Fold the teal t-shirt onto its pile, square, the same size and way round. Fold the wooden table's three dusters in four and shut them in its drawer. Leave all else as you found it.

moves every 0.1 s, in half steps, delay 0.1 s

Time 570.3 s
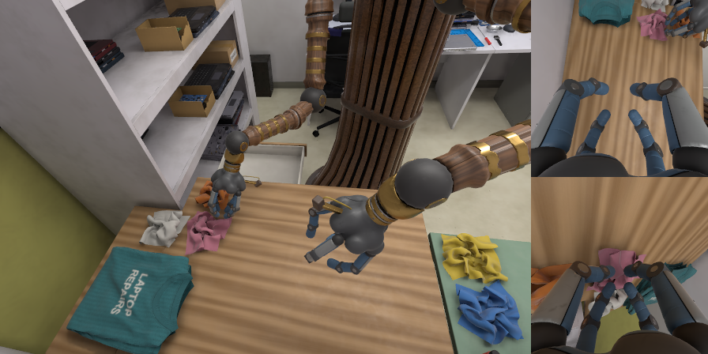C548 R435706398465583457445445437030t500475679i525500679m500525679r475500679e533658500 L518646325447585506448462577059t500539679i540500679m500461679r460500679e651558353

R499538504491492509500
R500548502
R502532502
R501510504
hold
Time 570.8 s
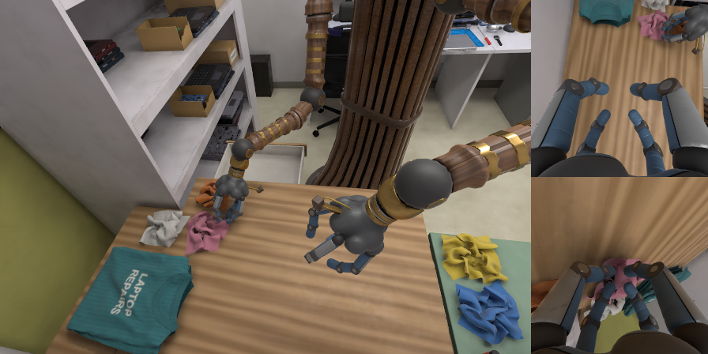C548 R435715398462579451451439438030t500475679i525500679m500525679r475500679e534661507 L518646325447585506448462577059t500539679i540500679m500461679r460500679e651558353

hold
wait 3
R502496500
hold
hold
hold
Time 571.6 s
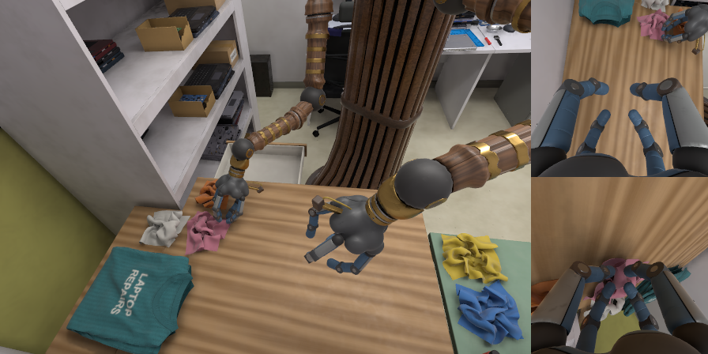C548 R435715397462579451451439438030t500475679i525500679m500525679r475500679e534661507 L518646325447585506448462577059t500539679i540500679m500461679r460500679e651558353

R499502504
R500508502
R500514502
R502516502
R502512502
R500506502
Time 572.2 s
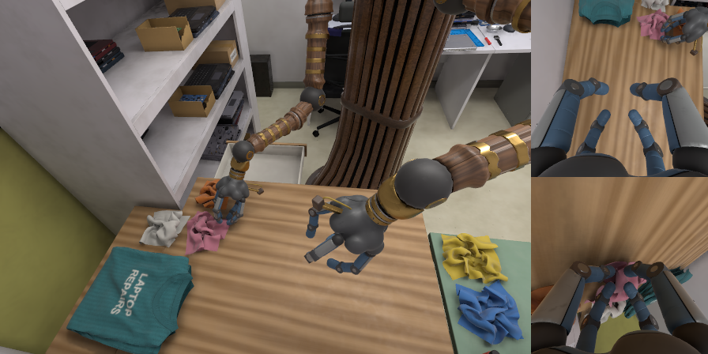C548 R435718397462579452451439438030t500475679i525500679m500525679r475500679e534661508 L518646325447585506448462577059t500539679i540500679m500461679r460500679e651558353

hold
R500504502
Rt500498501
Rt500497502
Rt500496502
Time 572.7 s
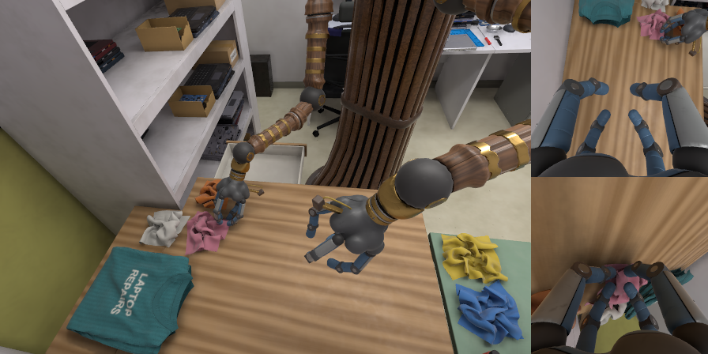C548 R435719397462579451451439438028t500478678i525500679m500525679r475500679e533661507 L518646325447585506448462577059t500539679i540500679m500461679r460500679e651558353

hold
Rt500495503
Rt500494503
hold
R506504501t500494503
R517504497t500493503
R528504492
R532504491t500492503
R534504489t500491503
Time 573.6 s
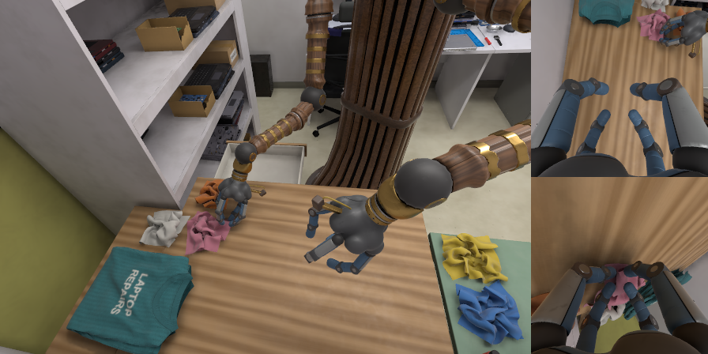C548 R438719396462579451451438438028t500478678i525500679m500525679r475500679e535662508 L518646325447585506448462577059t500539679i540500679m500461679r460500679e651558353

R536504490
R538504490t500491504
R542504491t500491504
R542504491t500490504
R544504489
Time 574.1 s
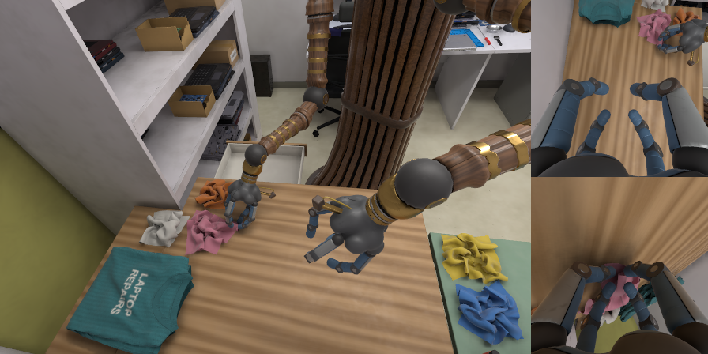C548 R447719393462579451451438438029t500477678i525500679m500525679r475500679e538663510 L518646325447585506448462577059t500539679i540500679m500461679r460500679e651558353

R544504491
R544504493t500490504
R543504495
R545504497t500490504
R544504501
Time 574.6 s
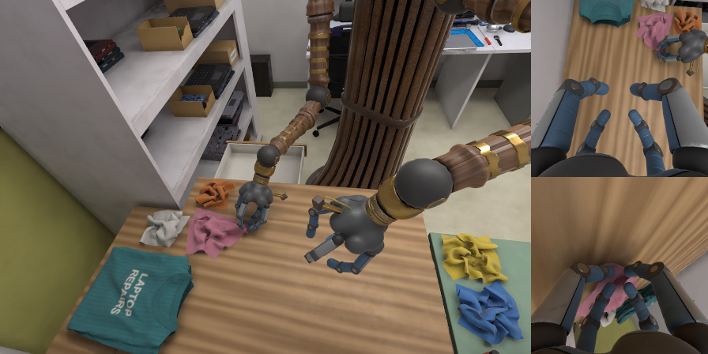C548 R459719389462579451451438438030t500476678i525500679m500525679r475500679e541664513 L518646325447585506448462577059t500539679i540500679m500461679r460500679e651558353

R544504503
R540504504
R538504506
R536504506
R532504505t500491504
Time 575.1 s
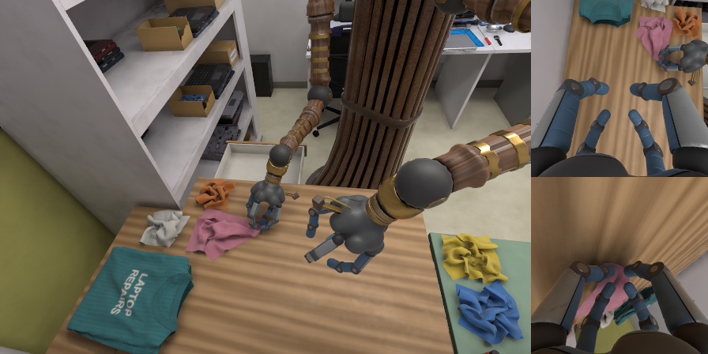C548 R470718389462579451451438438031t500475679i525500679m500525679r475500679e543666518 L518646325447585506448462577059t500539679i540500679m500461679r460500679e651558353

R523504506
R511504506
hold
hold
R504504503
R514504504500498500500
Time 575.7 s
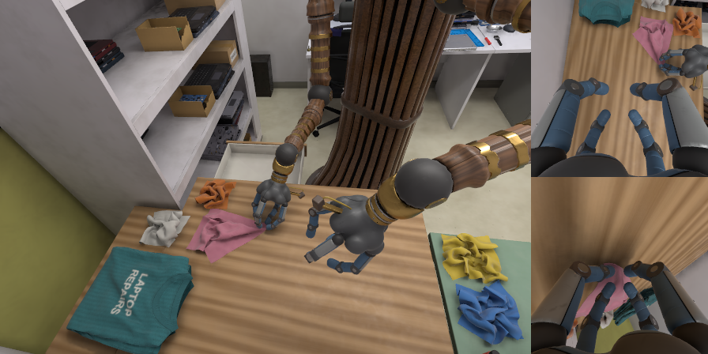C548 R474718390462579451451438438031t500475679i525500679m500525679r475500679e543666520 L518646325447585506448462577059t500539679i540500679m500461679r460500679e651558353

R525504508500496500500
R533504509
R537504510502496498500
R541504511502494498500
R543504511500494500500
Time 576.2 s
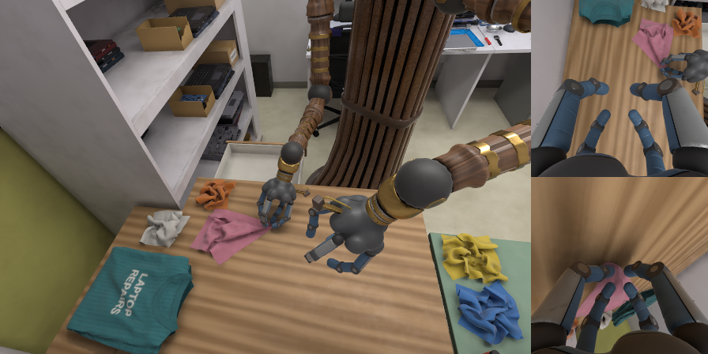C548 R481718391463579451453439436031t500475679i525500679m500525679r475500679e544667523 L518646325447585506448462577059t500539679i540500679m500461679r460500679e651558353

R545504511500496500500t500492503
R547504512500496498500
R549506510502494498500
R549504510502492498500t500493503
R551502510500494498500
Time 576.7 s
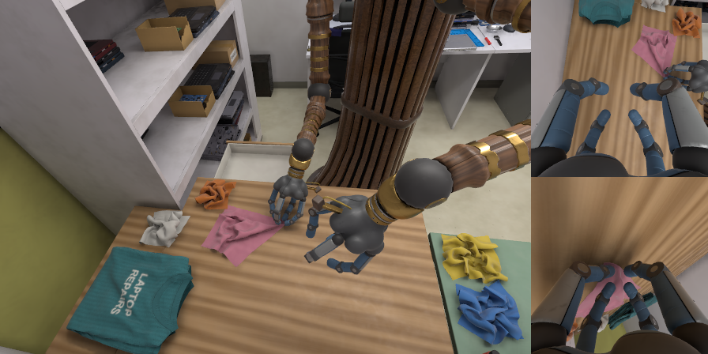C548 R493718393466579450456439434031t500475679i525500679m500525679r475500679e544669529 L518646325447585506448462577059t500539679i540500679m500461679r460500679e651558353

R555504511500494498500t500493503
R555504511502494500500
R553502511500494500500t500493503
R555504511500494498500
R553504511502494498500t500494502
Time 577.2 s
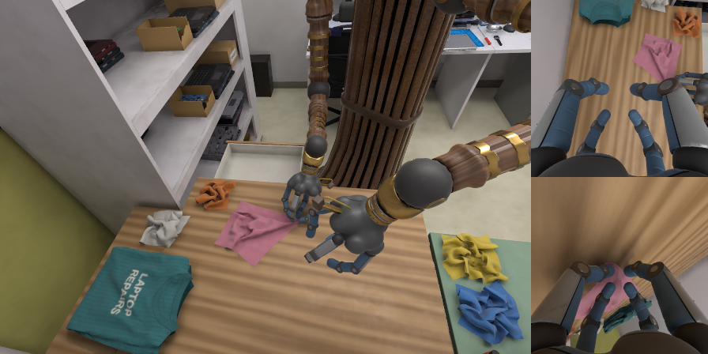C548 R507718395469580448460440431031t500474679i525500679m500525679r475500679e544670535 L518646325447585506448462577059t500539679i540500679m500461679r460500679e651558353

R555502509502494498500t500494502
R553502509500494498500
R551502508500494500500
R551502510500494500500t500495502
R551502510500494498500
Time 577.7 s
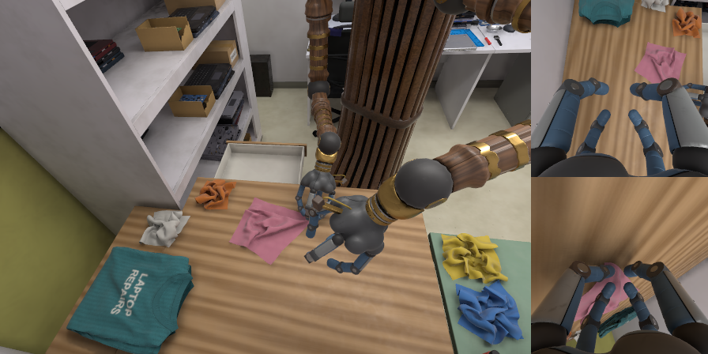C548 R521718397472580447463441429031t500475679i525500679m500525679r475500679e544670538 L518646325447585506448462577059t500539679i540500679m500461679r460500679e651558353

R549502508500494498500
R545502507500494500500
R543502507500494500500t500496502
R544502505
R539502506502496498500
